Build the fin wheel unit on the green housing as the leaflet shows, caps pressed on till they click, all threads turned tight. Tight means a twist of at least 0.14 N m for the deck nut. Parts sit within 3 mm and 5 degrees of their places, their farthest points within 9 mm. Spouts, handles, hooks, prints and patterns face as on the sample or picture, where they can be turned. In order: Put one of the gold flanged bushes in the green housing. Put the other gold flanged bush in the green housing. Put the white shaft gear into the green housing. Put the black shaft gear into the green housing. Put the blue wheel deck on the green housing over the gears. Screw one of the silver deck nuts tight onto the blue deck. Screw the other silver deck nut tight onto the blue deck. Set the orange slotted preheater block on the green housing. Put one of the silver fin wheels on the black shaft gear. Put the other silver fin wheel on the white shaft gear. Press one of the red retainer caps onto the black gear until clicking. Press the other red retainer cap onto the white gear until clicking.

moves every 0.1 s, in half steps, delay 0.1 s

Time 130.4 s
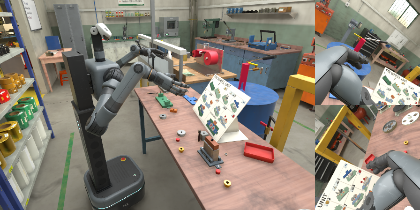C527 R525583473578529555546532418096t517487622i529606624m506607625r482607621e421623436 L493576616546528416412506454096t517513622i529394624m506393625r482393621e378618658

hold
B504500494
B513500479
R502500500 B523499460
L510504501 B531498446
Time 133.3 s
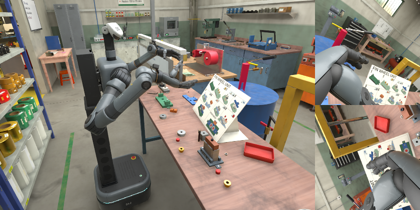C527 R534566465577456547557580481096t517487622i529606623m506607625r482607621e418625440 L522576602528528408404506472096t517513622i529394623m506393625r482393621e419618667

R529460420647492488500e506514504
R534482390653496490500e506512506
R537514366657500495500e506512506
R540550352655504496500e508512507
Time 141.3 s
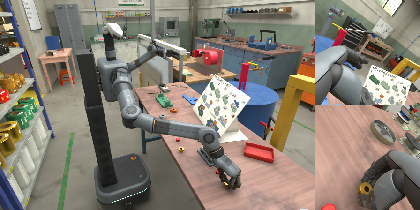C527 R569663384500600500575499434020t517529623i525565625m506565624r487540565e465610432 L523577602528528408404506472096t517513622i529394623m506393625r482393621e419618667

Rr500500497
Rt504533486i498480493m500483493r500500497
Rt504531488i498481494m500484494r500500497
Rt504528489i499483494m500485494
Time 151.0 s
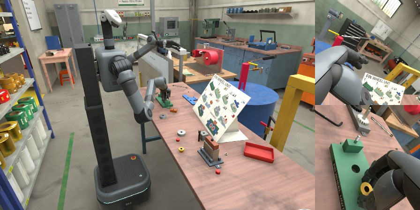C527 R508660587500600502544498590024t517526623i525567625m506567624r486543556e474636481 L522559602528528408404506472096t517513622i529394623m506393625r482393621e419600667

R500508498t499495501m500502500
R500496498t499494501
R500480498
R502468500t500497500r500499502
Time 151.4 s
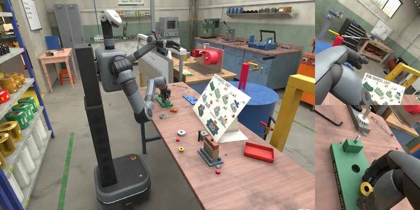C527 R508659586500600502544498590032t516521623i526570625m506569624r486543556e474636481 L522559602528528408404506472096t517513622i529394623m506393625r482393621e419600667

R500468500t501501500r500499505
R500480500t501503500m500501500r500499505
Rr500499506
Rr500499505
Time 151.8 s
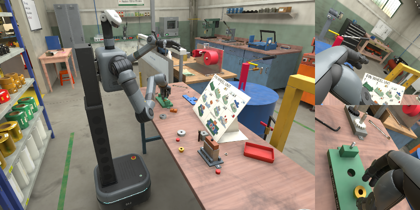C527 R508654586500600502544498590032t517522623i526570625m506570624r487541561e475635481 L522559602528528408404506472096t517513622i529394623m506393625r482393621e419600667

Rr500499504
Rt500502500i500497500m500498500r500500503
R498500500498502500500t500504500i499495500m500496500
R496500498496502500500t500504500i499495500m500496500
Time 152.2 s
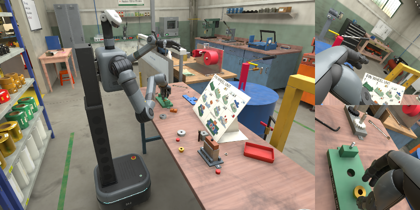C527 R508654586500600502544498590029t517524623i526569625m506569624r487540566e475635481 L523559602528528408404506472096t517513622i529394623m506393625r482393621e419600667

Rt500504500i499494500m500496500
Rt500503500i499494500m500496500
Rt500503500i499494499m500496500
Rt500503500i499494499m500496500
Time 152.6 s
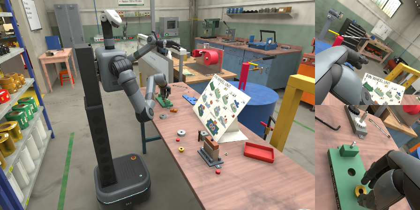C527 R508654586500600500545500589018t517528623i525561625m506564624r487541567e476635482 L523559602528528408404506472096t517513622i529394623m506393625r482393621e419600667

Rt500504500i500495500m500496500
Rt500504500m500496500
Rt500504500i500496500m500496500
Rt500504500i500495500m500496500
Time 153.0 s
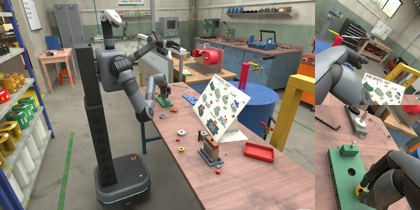C527 R508654586500600500545500589008t517533623i524556625m506559624r487541567e476635482 L522559602528528408404506472096t517513622i529394623m506393625r482393621e419600667

Rt500504500m500495500
R500502500t500504500m500495500
R500510500t500504500m500495500
R500518500t500504500m500497500
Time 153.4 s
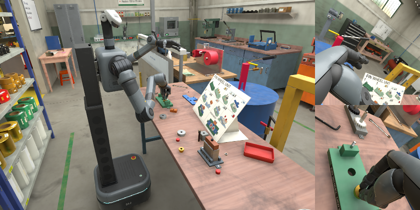C527 R508655586500600500545500589000t517537623i524552625m506553624r487541567e476635482 L522559602528528408404506472096t517513622i529394623m506393625r482393621e419600667

R500522500t500504500
R498524500t500505499i500497499m500498499r500500499
R498528500t501507498i500496499m500497499r500500498
R500532500498500500500t501507497
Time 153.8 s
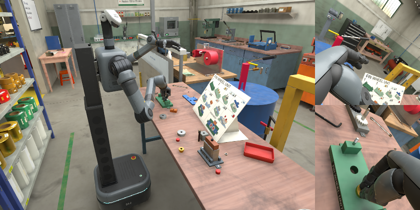C527 R508658586501600501545499589000t516538624i524551625m506550624r487541566e474635481 L522559602528528408404506472096t517513622i529394623m506393625r482393621e419600667

R500536498t501508497i500496499m500498499r500500498
R498544498 L504502504
R498544496t502512496r500500498
hold
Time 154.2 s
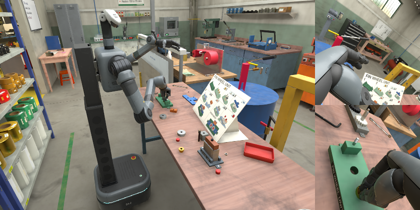C527 R508659587502600502545497589000t515535624i523547624m506548623r487541564e474636481 L522559602528528408404506472096t517513622i529394623m506393625r482393621e419600667

Rt502514496i500498499m500499499
Rt503515495m500498499r500500499
R498542496t503517495i500497499
R498530496
R498512496t503519494i500496498m500498499r500500499
R498484498
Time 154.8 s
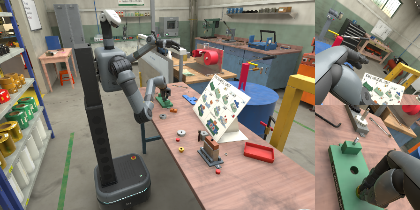C527 R508659587501600502545498589000t516536624i523547624m506547622r487541562e474636481 L522559602528528408404506473096t517513622i529394623m506393625r482393621e419600667

R500458498t503519493i499494497m500497498
R500448500t503518493m500496498r500501499
R498460498t503518493m500495497
R500480498t503519492i499492496m500494497
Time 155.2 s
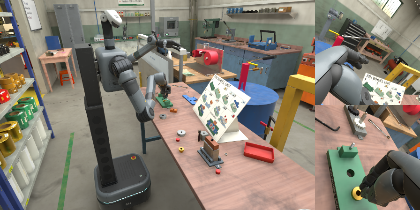C527 R508652586500600500545500589000t516540623i524549624m506548623r487541561e476635483 L523559603528528408404506472096t517513622i529394623m506393625r482393621e419600667

Rt503520492i499491496
Rt504520491m500493496r500500499
R500500500t504521491i499490495 L500500498
Rt503514495i499493497m500496498r500501497
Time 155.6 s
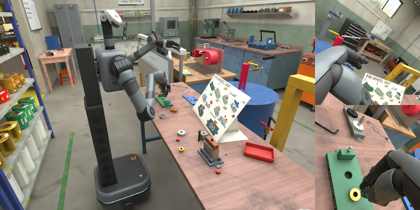C527 R508649586501600500545500589000t516541623i524550624m506548623r487542561e477635484 L523559603528528408404506472096t517513622i529394623m506393625r482393621e419600667

Rt501505498i500498499m500500501
R500500500t501501499i500501500m500502501r500501497
Rm500502501r500500499
Rr500499502
